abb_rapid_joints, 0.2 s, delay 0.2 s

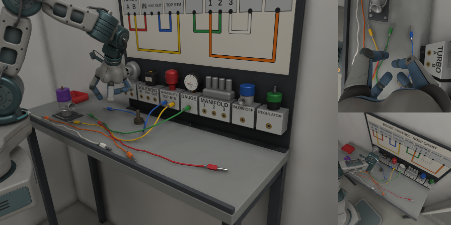R joints -50 68 17 108 -44 54 48, 520 187 107, 2 43 -90, 88 -44 -19, 34, tips 0 -33 157, 1 0 151, 0 20 124, -21 0 124. Torso joints 561. Base. Camera 61 -771 431, 57 74 -36, 78 -63 -5
MoveAbsJ [-50.5,67.7,16.6,107.8,-44.3,53.6,48.3], vmax, fine, tool0;
g_MoveTo 34.2;
Set_thumb [0.0,-32.8,157.3];
Set_index [1.5,0.0,151.3];
Set_middle [0.0,20.4,124.0];
Set_ring [-20.7,0.0,124.5];
Set_torso [560.9];
Set_base [0.0,0.0,0.0];

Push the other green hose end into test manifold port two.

MoveAbsJ [-50.4,56.4,27.8,102.2,-48.6,54.7,46.4], vmax, fine, tool0;
g_MoveTo 34.6;
Set_thumb [0.0,-33.3,157.9];
Set_index [0.9,0.0,151.4];
Set_middle [0.0,21.2,124.7];
Set_ring [-20.5,0.0,123.9];
